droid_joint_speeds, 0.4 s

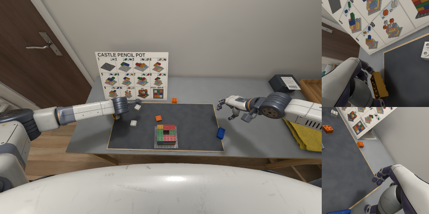R joints 77 86 -108 120 60 -28 18, 426 -337 142, 0 0 -100, 87 49 0, 55, tips 14 12 125, 24 81 126, 6 82 125, -10 40 66, -22 39 59. L joints 53 43 -90 104 21 -94 93, 488 264 48, -15 28 -95, -87 -49 -1, 39, tips 14 -11 124, 15 -83 125, 6 -45 63, -10 -43 56, -22 -42 51. Torso joints 760. Base. Head -1 58. Camera 119 -1 697, 53 -1 -85, -2 -100 0

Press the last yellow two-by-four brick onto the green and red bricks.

[0.00, 0.00, 0.00, 0.00, 0.00, 0.00, 0.00, 0.43, 0.000, 0.000, 0.000, 0.000, 0.000, 0.000, 0.000, 0.000, 0.000, 0.000, 0.000, 0.000, 0.000, 0.000, 0.000, -0.34, 0.55, 0.18, 0.32, -0.39, 1.11, 0.69, 0.76, 0.002, 0.002, 0.000, 0.001, -0.002, 0.000, 0.000, 0.000, 0.000, 0.000, 0.000, 0.000, 0.000, 0.000, 0.000, 0.000, 0.000, 0.000, 0.000, 0.00, 0.00]
